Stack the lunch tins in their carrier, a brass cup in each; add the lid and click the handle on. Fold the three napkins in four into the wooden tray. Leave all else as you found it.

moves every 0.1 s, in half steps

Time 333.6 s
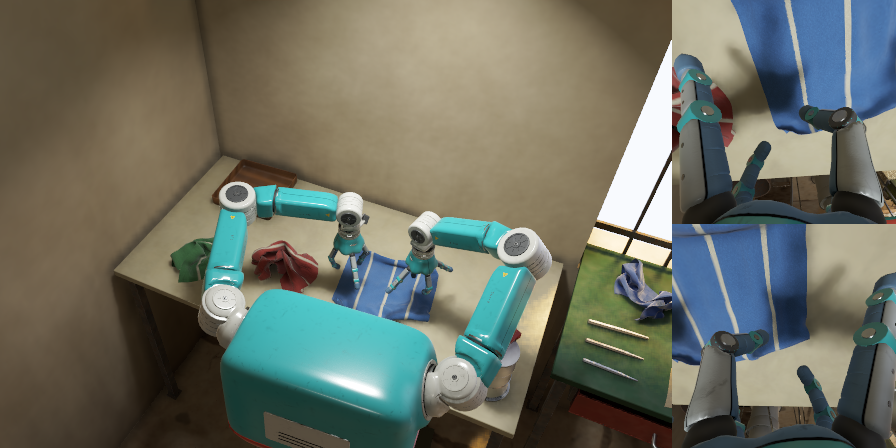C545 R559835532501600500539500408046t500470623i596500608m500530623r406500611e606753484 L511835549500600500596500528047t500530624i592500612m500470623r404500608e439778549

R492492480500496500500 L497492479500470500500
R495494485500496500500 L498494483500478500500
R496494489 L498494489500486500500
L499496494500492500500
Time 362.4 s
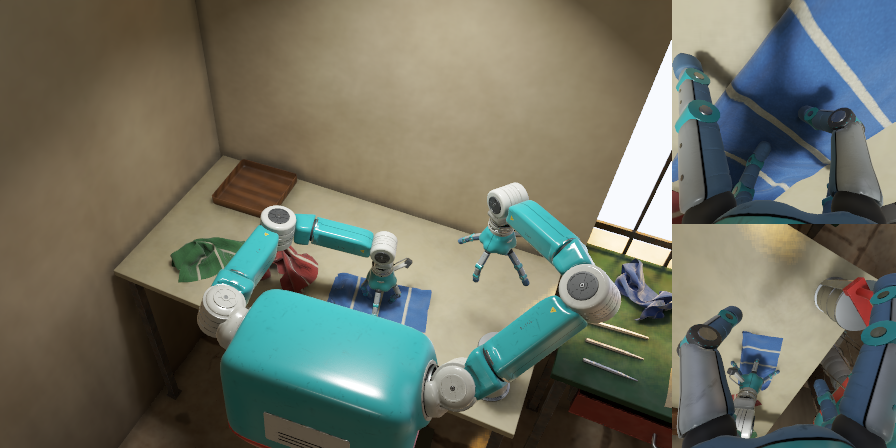C545 R598791511500600500429500430109t500439624i596500608m500561623r404500609e624735443 L534861539500600500596500474045t500528624i594500611m500470623r408500612e463795544

Lt500494499m500505500
Lt500494500i502500498
Lt500495500m500504500
Lt500495500m500504500
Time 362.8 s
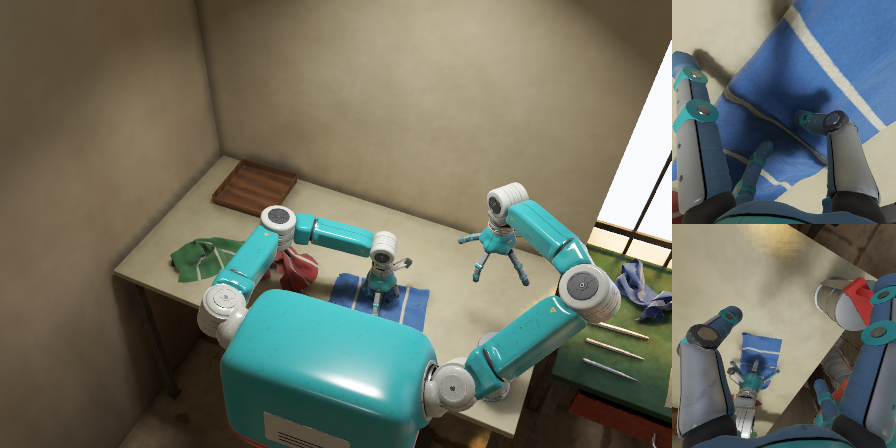C545 R598791511500600500429500430109t500439624i596500608m500561623r404500609e624735443 L534861539500600500596500474034t500522623i594500610m500474623r408500612e463795544

Lt500495500m500504500
Lt500495500
Lt500496500m500504500
Lt500496501
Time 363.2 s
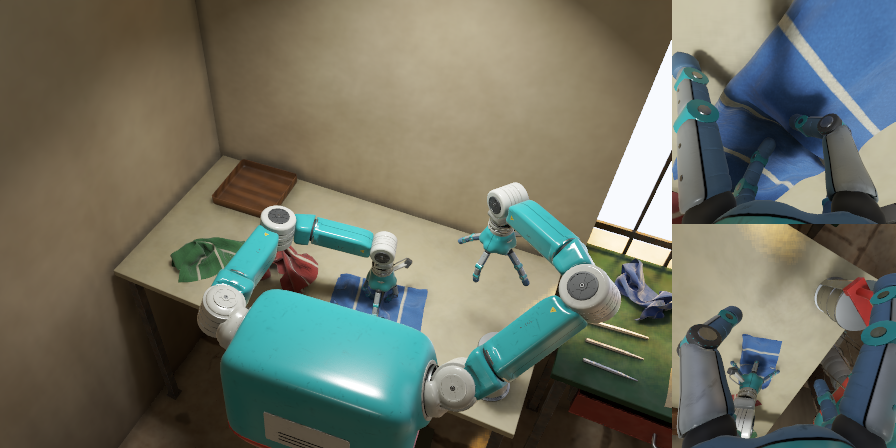C545 R598791511500600500429500430109t500439624i596500608m500561623r404500609e624735443 L534861539500600500596500474025t500516623i594500611m500478622r408500612e463795544

Lt500496501m500503501
Lt500496501m500503501
L498506500t500495500m500504500
Lt500494500m500505500
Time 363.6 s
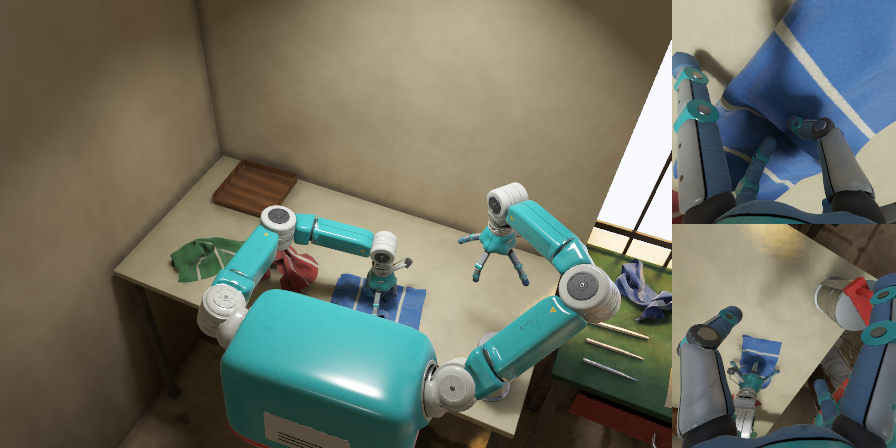C545 R598791511500600500429500430109t500439624i596500608m500561623r404500609e624735443 L534861539500600500596500474018t500511624i594500611m500480623r408500612e463795544

L498506500t500499500m500504500
Lt500492496i501500499m500513495r497500497
Lt500484489i499500501m500524486r499500500
Lt500478485i496500503m500530479r502500502
